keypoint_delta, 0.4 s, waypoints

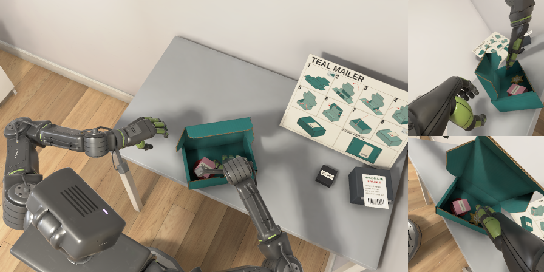R 96 1222 490, 2 96 -27, 2 27 96, 28, tips 55 104 74, 27 143 97, 4 151 106, -18 145 97, -40 123 85. L -135 1157 613, 35 91 22, -75 42 -51, 46, tips 15 -16 125, 21 -77 125, 4 -77 125, -13 -78 122, -27 -80 109. Base. Camera 2136, 1 88 48, 100 -1 0

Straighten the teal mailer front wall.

R521504492524498499508500507t500500500i500500500m500503496l500500500 L550543420498498510479501522t500500500i500500500m500500500r500500500l500500500 B500500500
